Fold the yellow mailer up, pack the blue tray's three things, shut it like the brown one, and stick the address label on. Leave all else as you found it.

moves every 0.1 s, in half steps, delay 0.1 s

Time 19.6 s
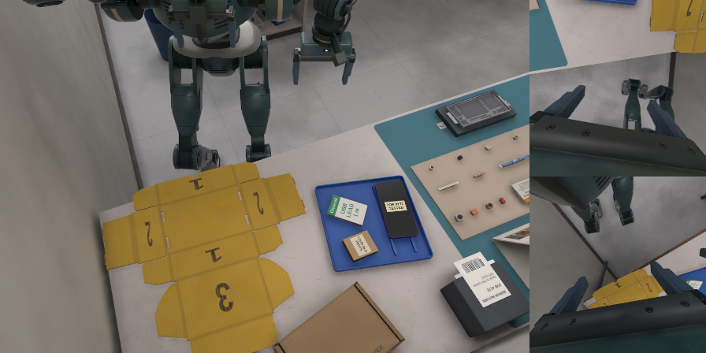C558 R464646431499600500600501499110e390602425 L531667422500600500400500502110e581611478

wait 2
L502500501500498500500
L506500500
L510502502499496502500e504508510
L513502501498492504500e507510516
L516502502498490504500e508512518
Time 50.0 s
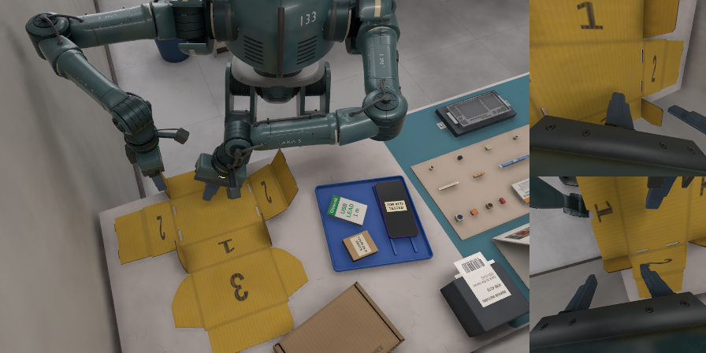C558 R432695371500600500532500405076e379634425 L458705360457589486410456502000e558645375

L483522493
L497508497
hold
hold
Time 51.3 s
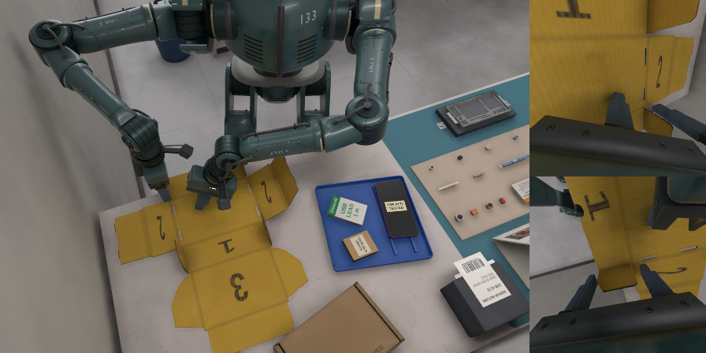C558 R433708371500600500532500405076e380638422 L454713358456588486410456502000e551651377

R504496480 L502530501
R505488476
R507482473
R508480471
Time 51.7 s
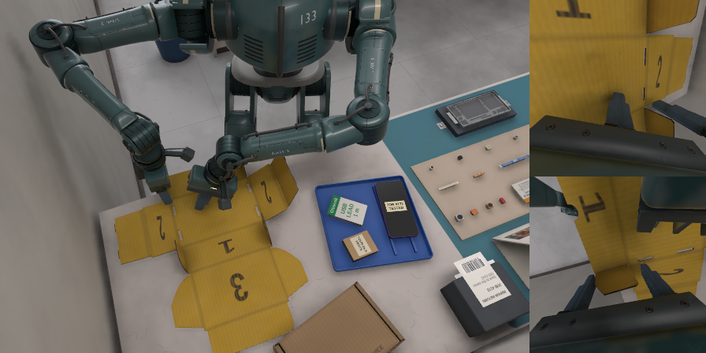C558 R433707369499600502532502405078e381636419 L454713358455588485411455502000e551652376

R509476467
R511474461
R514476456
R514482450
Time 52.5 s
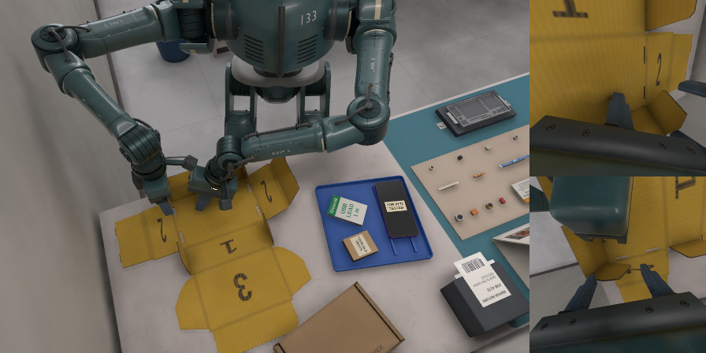C558 R438698356499600502532502405077e388632409 L454713358455588485411455502000e551652376

R513518458
R510518465
R506518479
R502516490 L500524506
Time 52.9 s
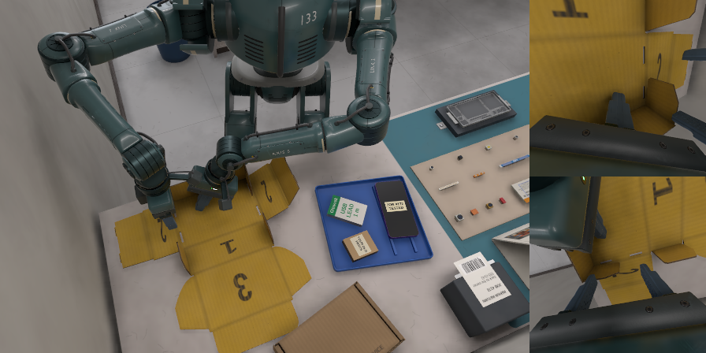C558 R441699347499600501532501405076e393632403 L454713358455588485411455502000e551652376

R498516495 L493488517e489482500
L489448528503498499500e496462498
L483432530501486507500e499456497
Re496502505 L488438513499472513500
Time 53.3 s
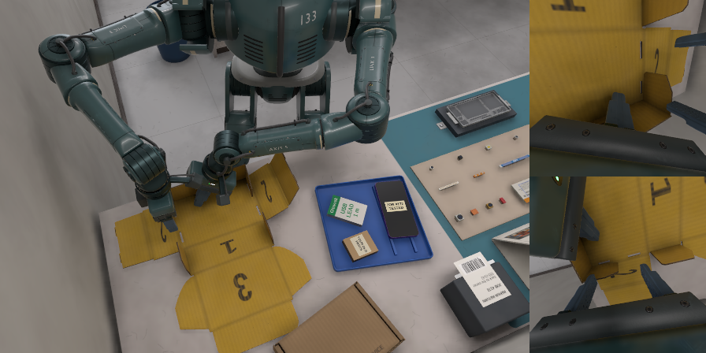C558 R441699347499600502532502405077e394632402 L453708361456589485410456502000e551648376

L489450506500468515500
L487454506500468517500
L477466514498472514500
L469474524500476511500
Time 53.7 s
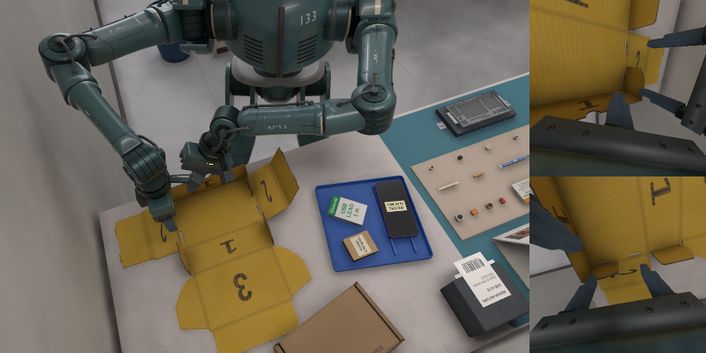C558 R441699347499600502532502405077e394632402 L451697363451584475417447483000e552642376

L474484522500486506500
L488494508501494503500
L496500500
hold
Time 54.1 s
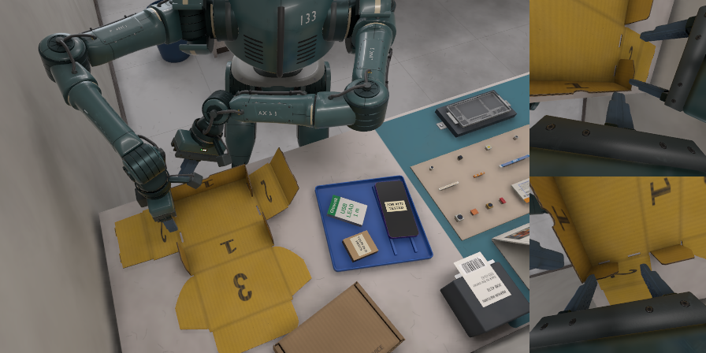C558 R441699347499600502532502405077e394632402 L446693368450581469422443474000e547640377

L499502497500500500500
hold
L499506497
L498520495500496500500
R500512496 L497534490500494500500
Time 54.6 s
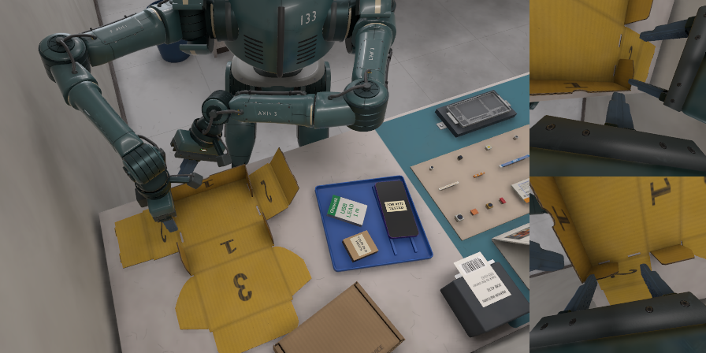C558 R441699347499600502532502405077e394632402 L446693367450581469422442474000e547640377

R500498496 L499540493
R501482492 L499536497500498500500
R512472466499500497500 L499536497
R520476439503500499500
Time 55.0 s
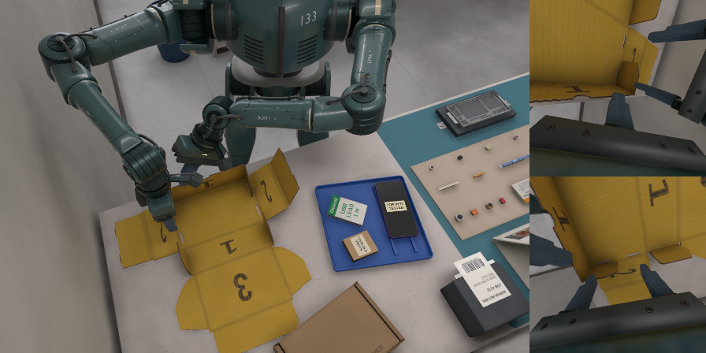C558 R442696346499600501532501405076e395631401 L446697367450580466424441473000e547644377

R527490423506498500500
R528500421509496504500
R528506421511496505500
R528510425511496505500
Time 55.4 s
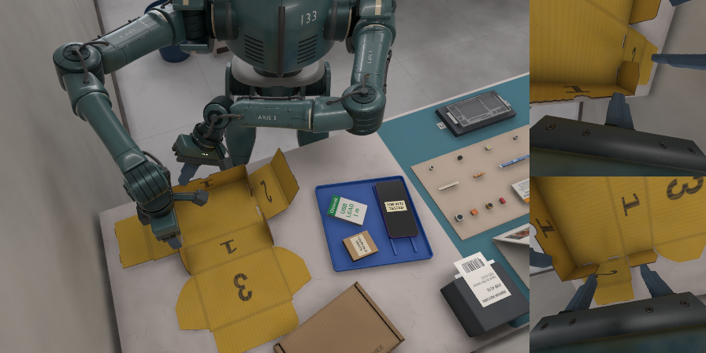C558 R447694332498600505533505406076e406631392 L445697367450579466424440473000e547644377

R517528453
R503550482
R493562497
R494560500
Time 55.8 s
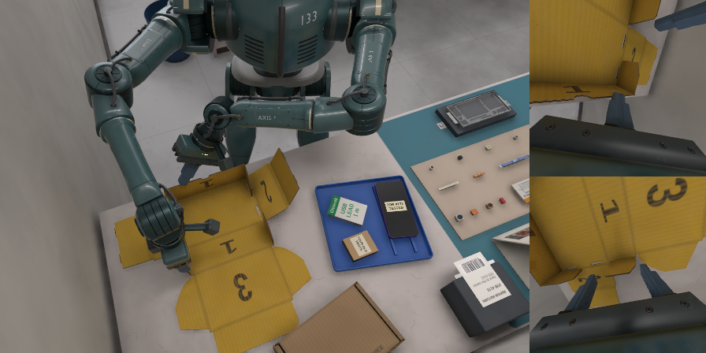C558 R451699322496599510535511407076e419635384 L446697367449579466425440473000e547644377

R492542510
R487520521
R488504525
R486502529
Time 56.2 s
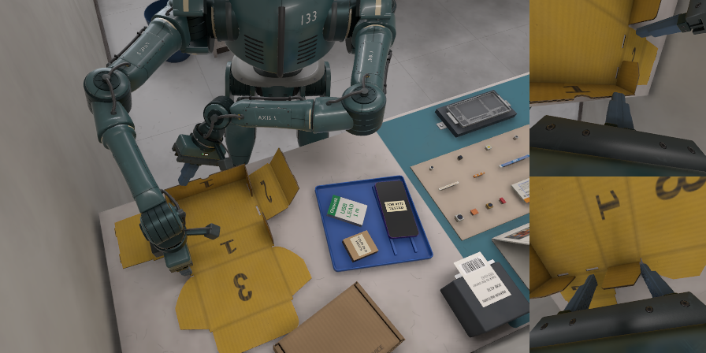C558 R450706324496600508535508407078e417639385 L446697367449579466425440473000e547644377

R486500529e483488510
R483496530
R486488529
R484486534
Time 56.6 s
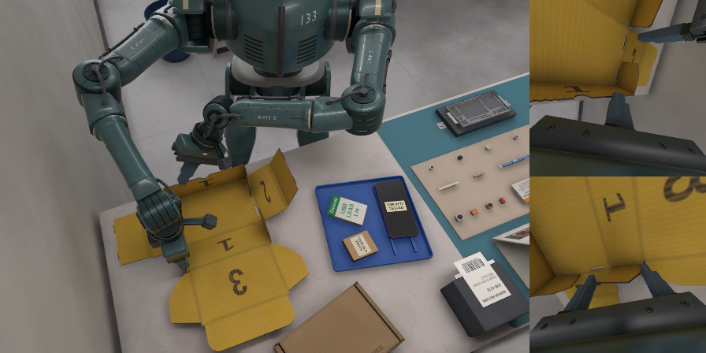C558 R449703327497600506535507406078e412636387 L445697367449579467425440473000e547644377

R482488540
R479492546
R478498549
R477502551
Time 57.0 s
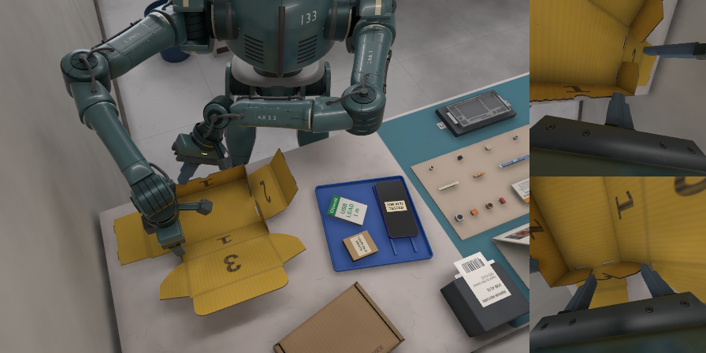C558 R446698333497600506535507406077e406632392 L445697367449579467425440473000e547644377

R477510551
R476516549
R477520540506500500500
R478522532503500499500
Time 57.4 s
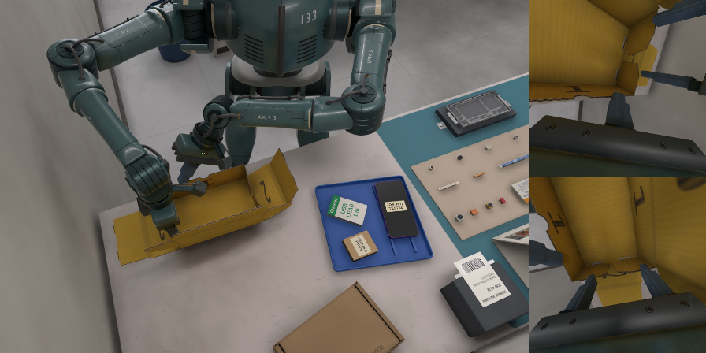C558 R443697343497600507535507407076e399631398 L445697367449579467425440473000e547644377

R484528517496502498500
R491532505493502497500
R494530500494502498500
R494528500
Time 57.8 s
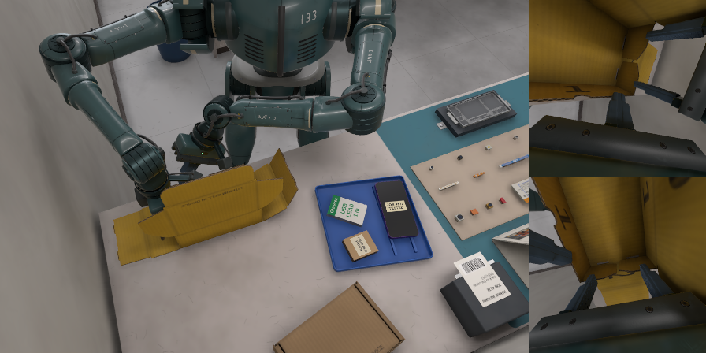C558 R441699347500600501535501406076e393633403 L445697367449579467425440473000e547644377

hold
hold
R494528500502500501500e501506498 L509502493e500486500
L520474493504498491520e509466499
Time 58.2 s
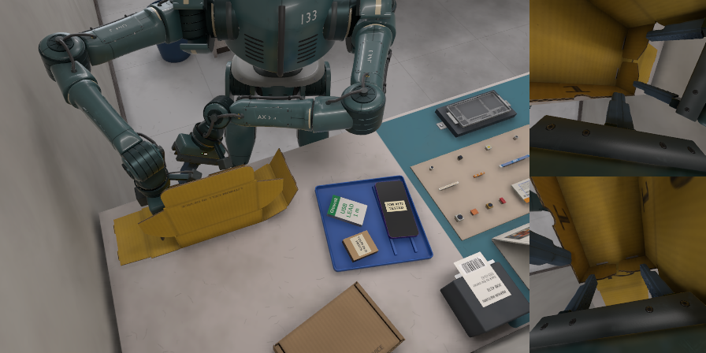C558 R441699347500600500535500406076e393633403 L445697367449579467425440473000e547644377

L556462499504498480500
L586460507506498470500
L601468511506498464500
L606470511507498462500e544444503
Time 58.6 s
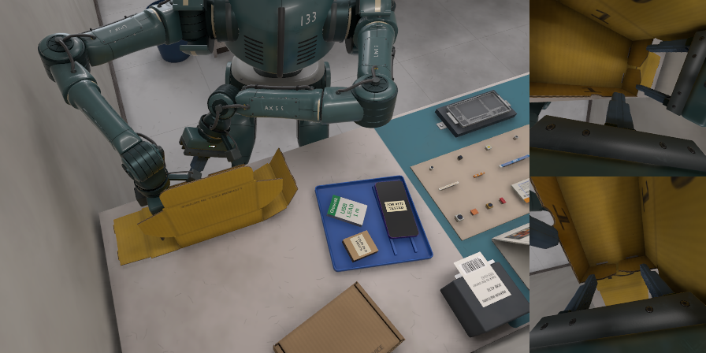C558 R441699347500600500535500406076e393633404 L456690368460586468418450471000e552636376

L606470511507498462500
L606470511507498462536
L608476511507500466500
L608482509505500472500
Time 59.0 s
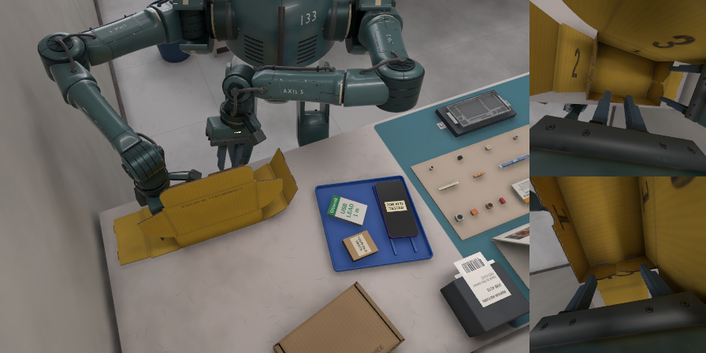C558 R441699347500600500535500406076e393632403 L478683371484594471409474468029e561626377

L607490507505500478500e572478510
L607494507504498484500e578482515
L607498507505500487500e586492518
L607502507505500487500e589498521
